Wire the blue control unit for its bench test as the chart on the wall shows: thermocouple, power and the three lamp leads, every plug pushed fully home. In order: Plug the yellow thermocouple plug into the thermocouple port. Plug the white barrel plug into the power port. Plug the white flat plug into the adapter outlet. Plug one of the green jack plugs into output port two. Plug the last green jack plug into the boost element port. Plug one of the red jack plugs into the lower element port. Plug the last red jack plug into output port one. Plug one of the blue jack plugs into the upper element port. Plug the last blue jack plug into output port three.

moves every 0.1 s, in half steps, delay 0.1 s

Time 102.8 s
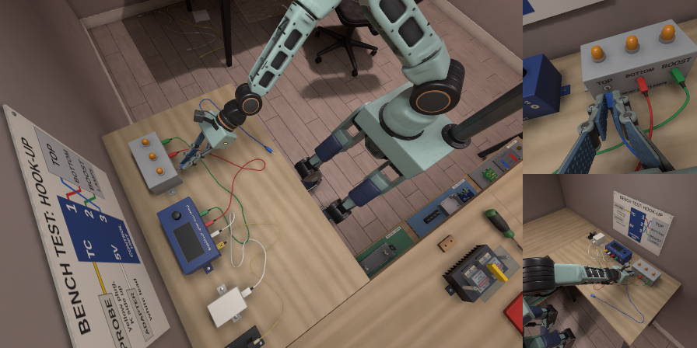C568 R451671323432562460448500586010e551567386

hold
R495500497
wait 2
R491498495499500502500
R486496492
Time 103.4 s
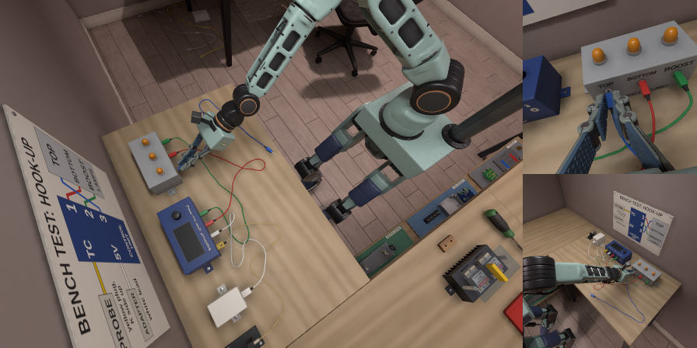C568 R450671322432562460449500586010e551567385

R481496489500500504500
R477494487499500506500
R475494488
R476492489497502505500
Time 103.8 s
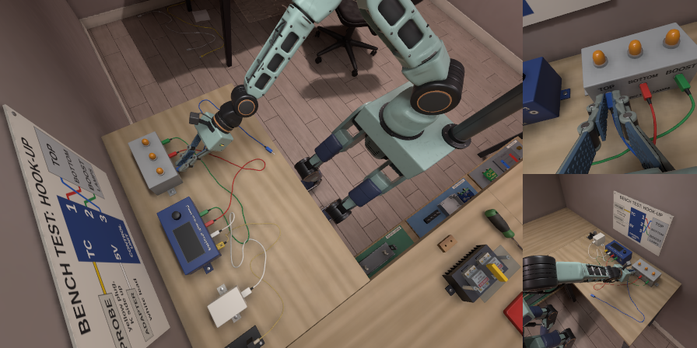C568 R449671321432562460448499586010e550568384

hold
R478492490
R483494493
R489496496500500504500
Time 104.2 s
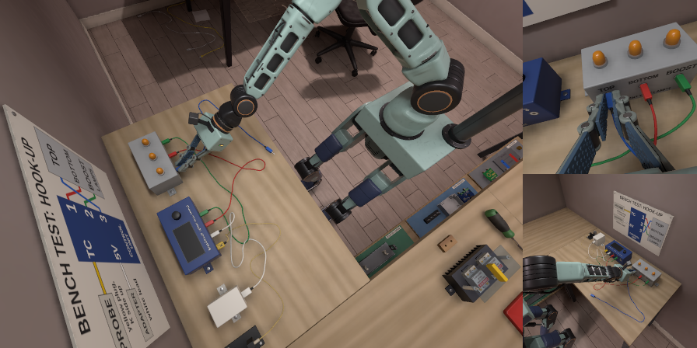C568 R449671321433562460449500586010e550568383

R496498500
R501498503499500502500
hold
R502500501
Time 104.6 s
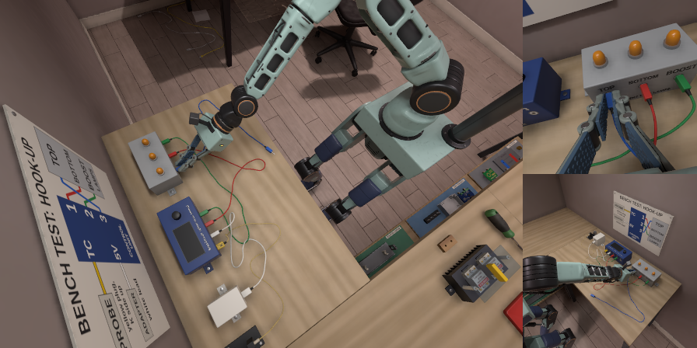C568 R449671321432561460448499586010e550568384

hold
hold
hold
R501498503500500500514
hold
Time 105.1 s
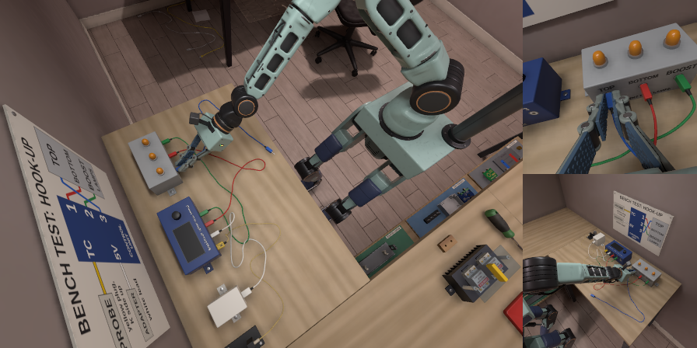C568 R449671321432561460448499586010e550568385

hold
hold
R504498500
R517486507
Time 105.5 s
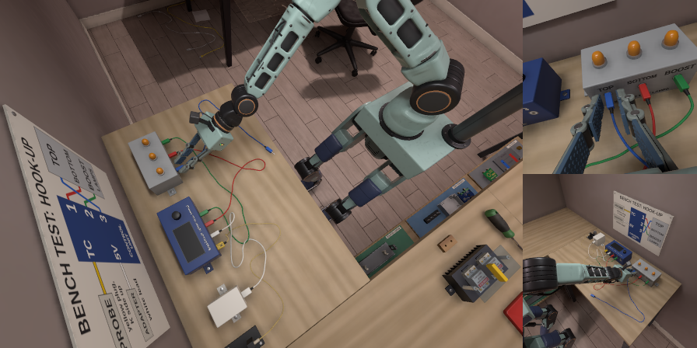C568 R449671322432561460449499586024e550568385

R531470518
R544454528
R549450528
R534466517
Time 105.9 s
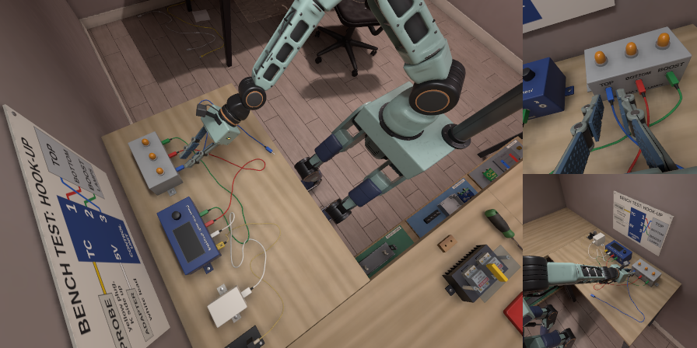C568 R457663326432561460449499586024e559559390

hold
hold
hold
R512502507500484500500
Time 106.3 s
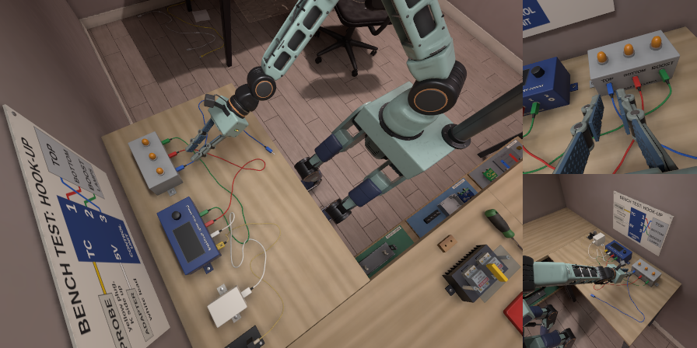C568 R459661328432561460449499586024e561558391

R524504514501470498500
R528502523498464499500
R527500518498462499500
R526500519500462500500
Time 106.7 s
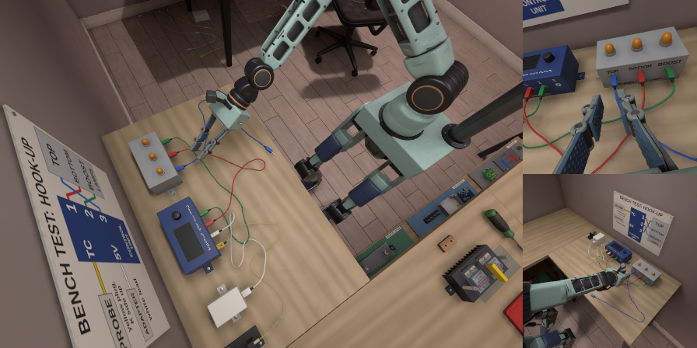C568 R464661330441562449434499575024e564567407

R528500519500462500500
R528500519497462501500
R527502520497462501500
R530502520498462499500e506578529
